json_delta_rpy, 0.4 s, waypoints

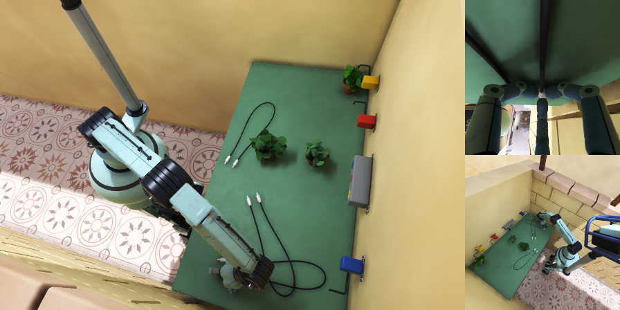R 440 -302 10, -55 -10 -83, -27 -92 28, 12, tips 0 -15 131, 12 7 132, -12 6 131. Base. Camera 651 -341 1043, -26 42 -87, 95 28 -15

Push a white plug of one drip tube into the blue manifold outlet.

{"arm": {"position": {"x": -0.3, "y": 0.4, "z": 20.6}, "rotation": {"roll": -0.2, "pitch": 0.1, "yaw": 0.0}, "grip": 0.08, "thumb": {"thumb_x": 0.0, "thumb_y": 1.7, "thumb_z": -1.0}, "index": {"index_x": -1.0, "index_y": -2.0, "index_z": -1.0}, "middle": {"middle_x": -1.9, "middle_y": 1.1, "middle_z": 2.0}}, "base": {"forward": 0.0, "left": 0.2, "turn_left": 0.0}}
